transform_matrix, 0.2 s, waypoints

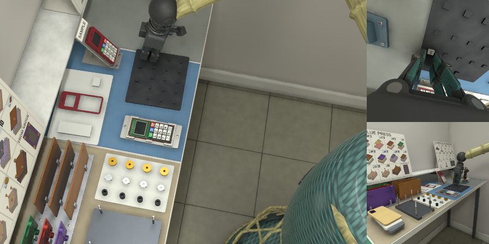R 806 -45 833, 14 10 -98, -60 80 0, 20. Base. Camera 158 548 2245, 26 -32 -91, -70 -71 5
matrix: -0.789 -0.597 0.143 0.806 -0.588 0.802 0.103 -0.045 -0.176 -0.003 -0.984 0.833; gripper: 0.020
base: 0.000 0.000 0.000

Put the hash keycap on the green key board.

gripper: 0.007
